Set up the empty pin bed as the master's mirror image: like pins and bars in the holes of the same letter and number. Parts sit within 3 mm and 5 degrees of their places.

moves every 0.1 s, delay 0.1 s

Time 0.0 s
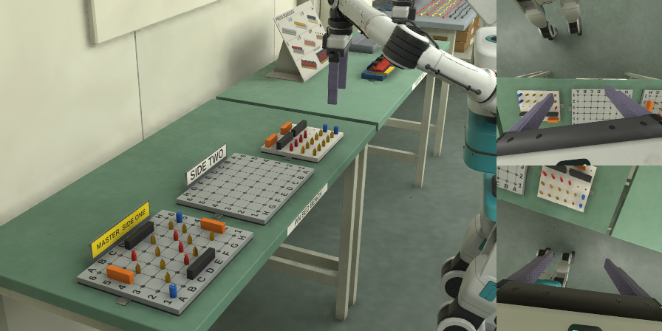C524 R617636767500600500531500595128e684572803 L560638689500600500470500405128e587586621

hold
B504500498
B514500492
B528500485
B541499479
B551499473
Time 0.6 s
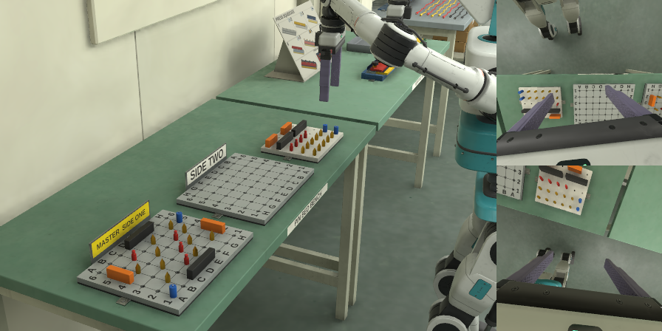C524 R613635771499600500533500594128e681572805 L553638695500600500467500406128e580586625

B557498469
R500500501 L500500501 B561498467
B561498467
B558498469
B551499472
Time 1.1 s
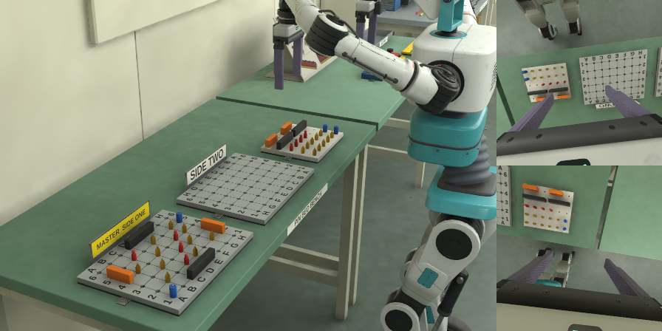C524 R594636792500600500544500590128e666573816 L525638723500600500456500410128e546586649

B541499477
B529499484
B516500491
hold
R501499498 L501499498
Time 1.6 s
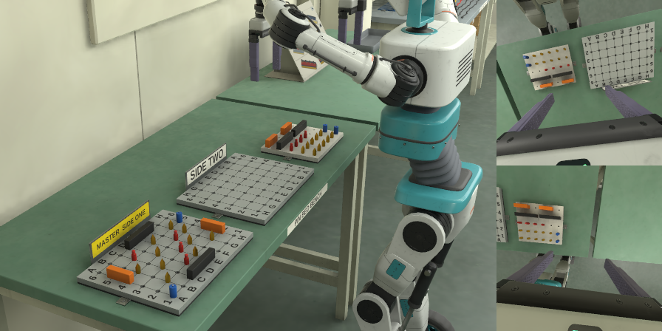C524 R585636803500600500550500586128e658573824 L512639739500600500450500413128e524586667

hold
hold
hold
hold
hold
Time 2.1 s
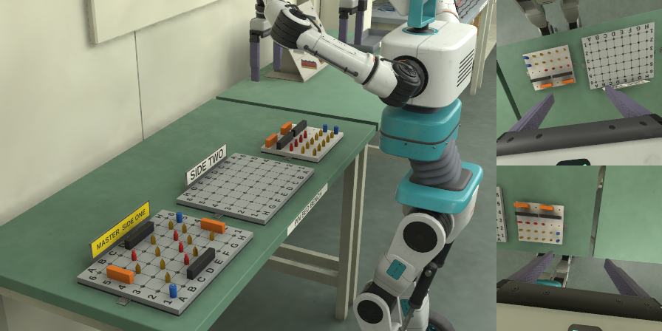C524 R585636803500600500550500587128e658572823 L512638739500600500450500413128e525586666

R507500511 L503500495500495500460
R515500523 L506502490500490500460
R522500533 L509504486500485500460
R525500540 L510506484500482500500
R527500542 L510509483500481500500
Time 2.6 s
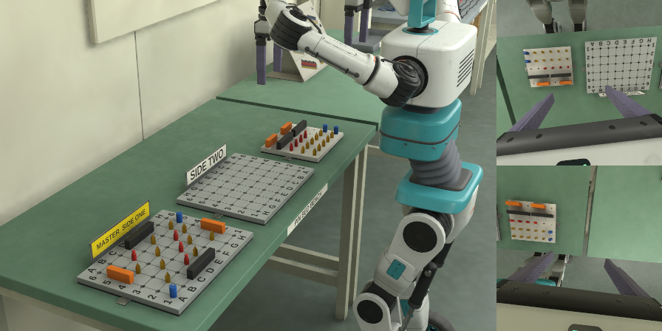C524 R592636814499600500550501587128e664577826 L515640734499600500466500406122e524586662

R528500543 L509512484500481499460
R527500543e521527508 L508515486500481499460
R526500541 L507516488500481500460
R521500533 L507517489500481500460
R515500523 L506518490500481499460e501501489
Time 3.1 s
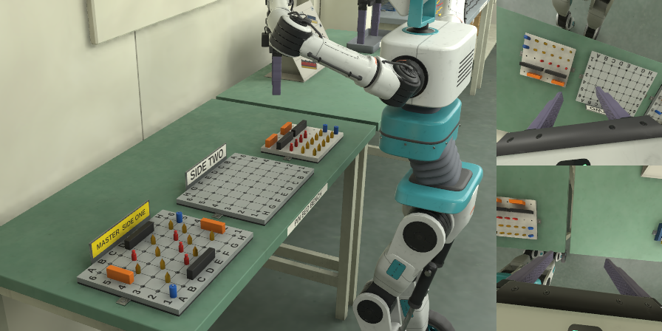C524 R607636836499600499550501587128e677592831 L520647726499600500501500400071e524587652

R508500512 L505520490499480499461
R502500504 L505520491500480500500
L505520493500481500500
L504520493500481500500
L503521494500481500500
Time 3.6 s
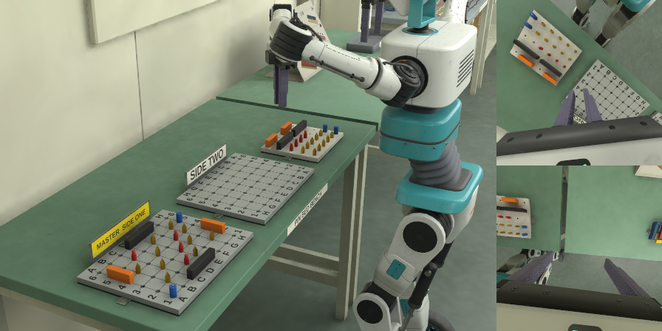C524 R610636841500600500550500587128e680594831 L523658721500600500538500407021e524589647

L503521495500481499500
L503521495500481499500
L503521495500481500500e500502497
L502521496500481500500
L502521496500481500500
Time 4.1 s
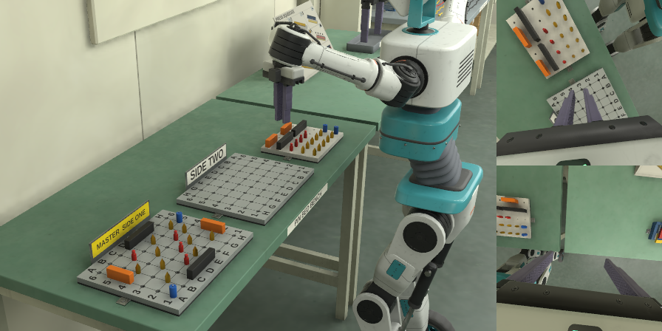C524 R609636841500600500550500587128e680594831 L524670718500600500568500427021e523591644

L502522496500481500500
L502521497500481500500
L502516498500485500500
L501511498500490500500
L501505499500495500500
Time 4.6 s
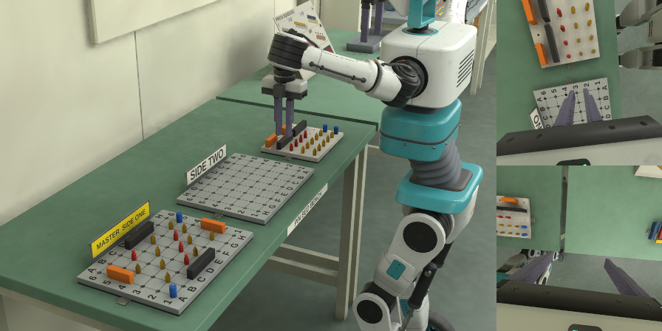C524 R609636841500600500550500587128e680594831 L525680717500600500588500452021e522594644

L500502500
hold
hold
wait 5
L511502506
L523505513
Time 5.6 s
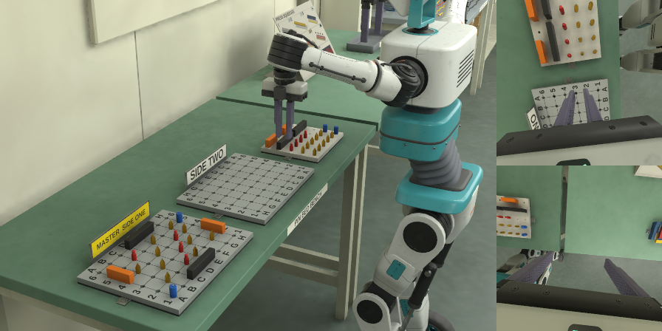C524 R609636841500600500550500587128e680594831 L525681717500600500589500455021e522595644

L533508520e498494527
L539511523e499494535
L540515524e499499539
L538519522501500500500e500502538
L527520515
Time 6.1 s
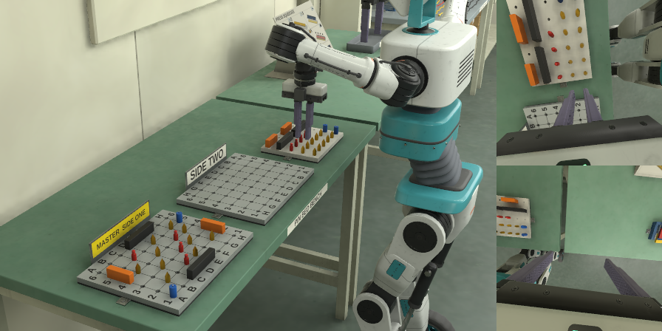C524 R610636841500600500550500587128e680594831 L543686727500600499589500455021e521593660

L515519508
R500500500 L506521504
L501522501
L500519500
L500514500
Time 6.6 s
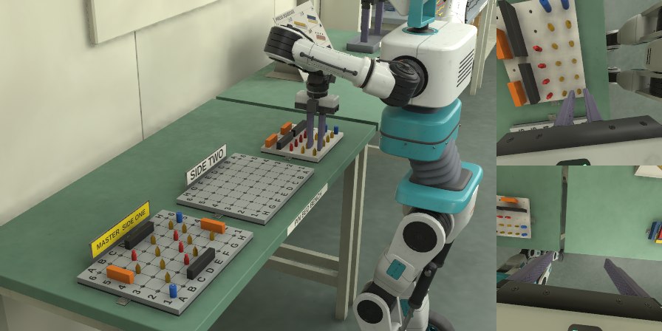C524 R610636841500600500550500587128e680594831 L551698732500600500589500455021e521598671

hold
L500502500
L500500500
hold
L500500500500500500479
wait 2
